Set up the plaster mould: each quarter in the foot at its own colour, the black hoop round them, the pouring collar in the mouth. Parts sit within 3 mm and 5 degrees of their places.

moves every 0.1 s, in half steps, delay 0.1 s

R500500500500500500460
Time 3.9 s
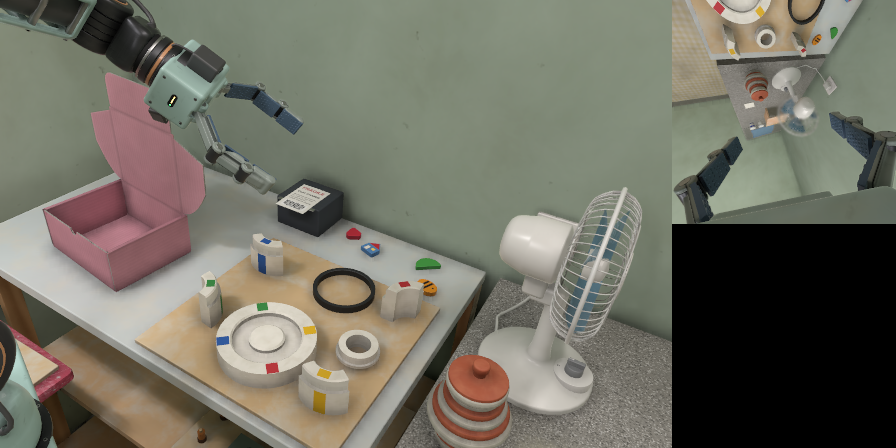C532 R487579415581558492518489598138e404511341

R507504504500500500460
R518512510500500500460
R531528519499498504460
R541544526498496509460
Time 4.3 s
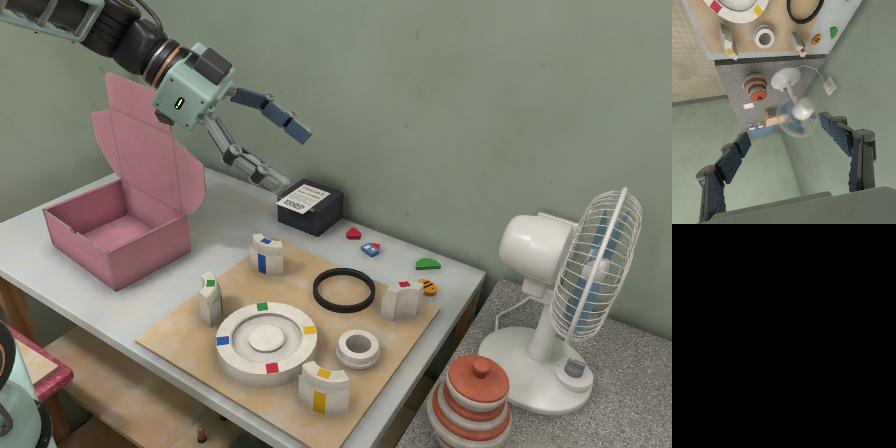C532 R491582418580559492518489598101e406511345

R550558531495492514460
R556568533493488520460
R559574536492484525471
R559576536492482527500
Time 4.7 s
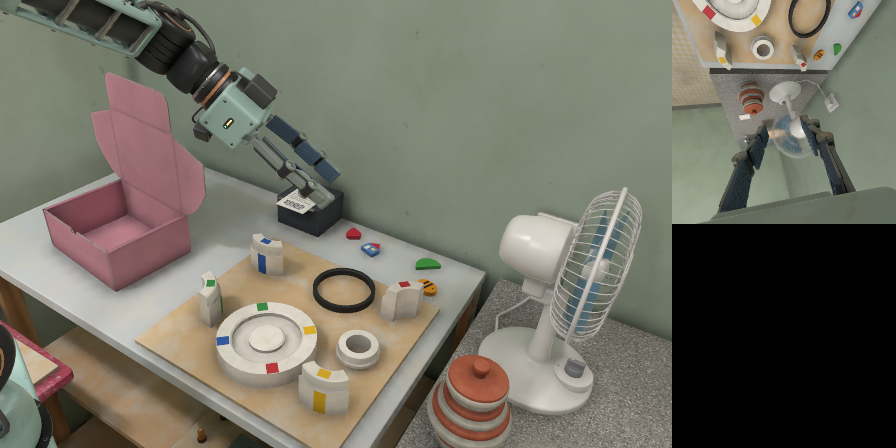C532 R501594424573568494513495599050e411512354

R559576536493480529500
R559576536495480527500
R559576536496480526500
R559576536496478526500
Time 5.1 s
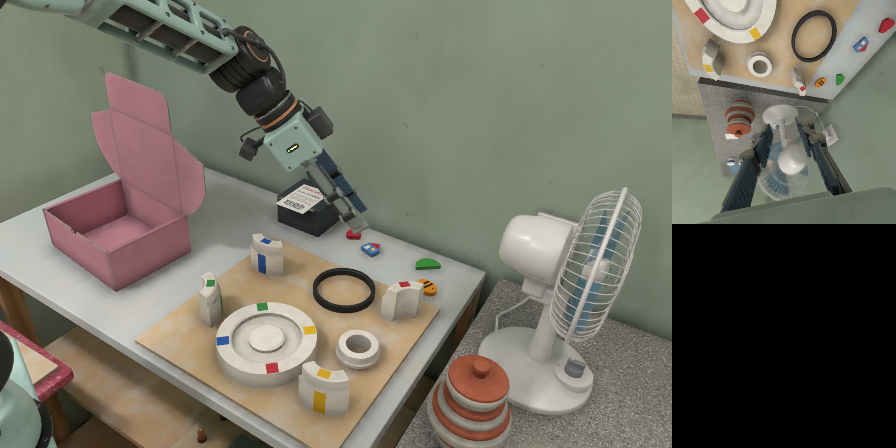C532 R513611431558582498500502600043e422515368

R559574536497478527500
R559574536497478527500
R557574535500478524500
R553572533501480520500
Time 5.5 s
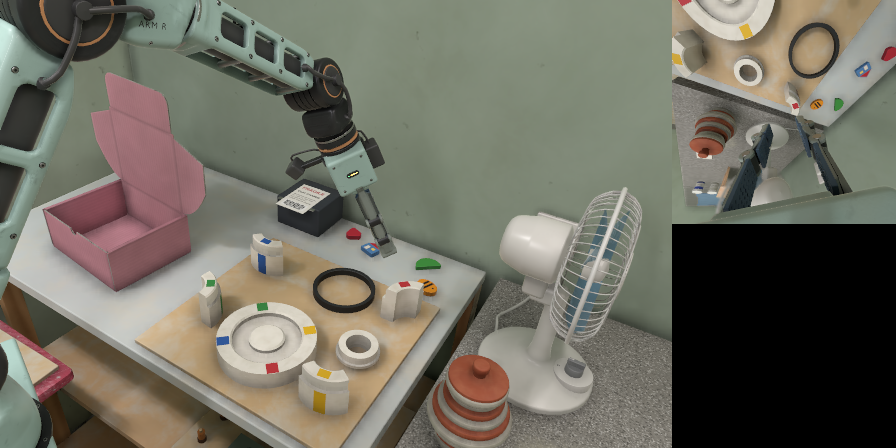C532 R528629440538592504482503598043e445527379

R546564530501486514500
R541560526501490511500
R531548519
R520536510502498501500
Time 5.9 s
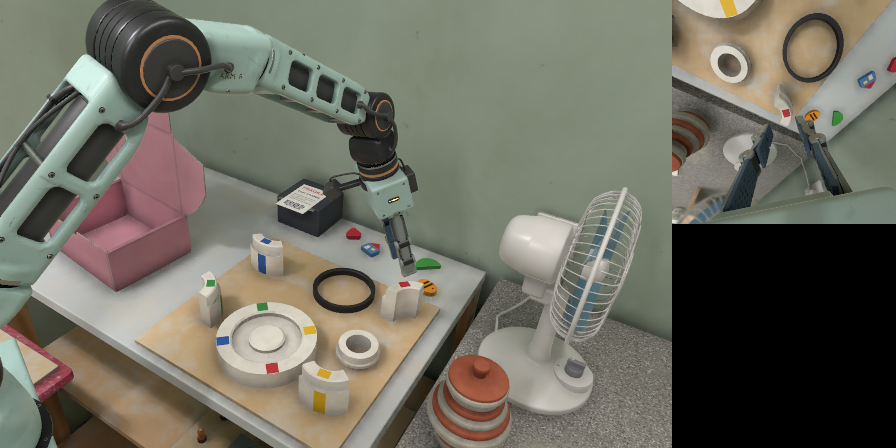C532 R537642445529596507474501597043e459539384

R509520505
R503508503
hold
hold
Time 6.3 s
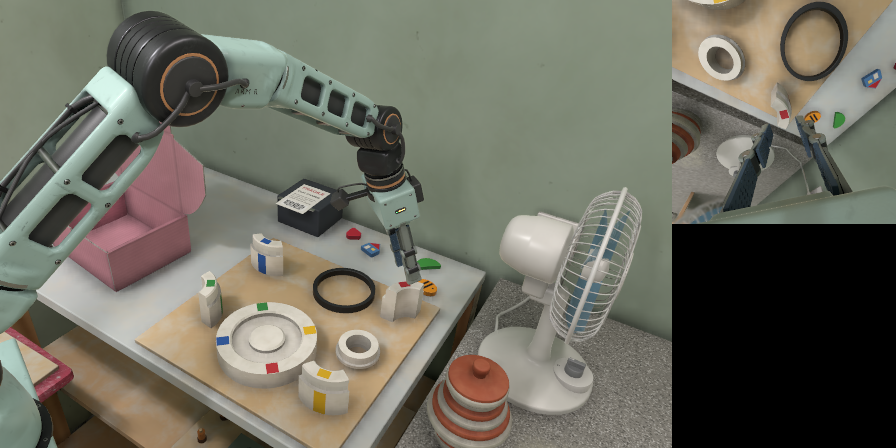C532 R538645446529595508474500597043e460541385

R500502500
R496516502
R493532502
R496540502502500501500
R503540503
